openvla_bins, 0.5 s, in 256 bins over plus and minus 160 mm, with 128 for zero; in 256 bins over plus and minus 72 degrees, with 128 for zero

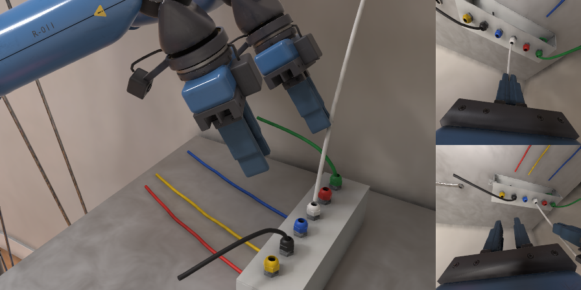R 43 13 583, 45 80 40, 12 -50 86, 26. L 143 -34 701, 50 86 8, 39 -30 87, 4. Base. Camera 549, 0 -87 -50

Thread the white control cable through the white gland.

128 128 128 128 128 128 70 128 135 133 128 128 128 0 128 128 128
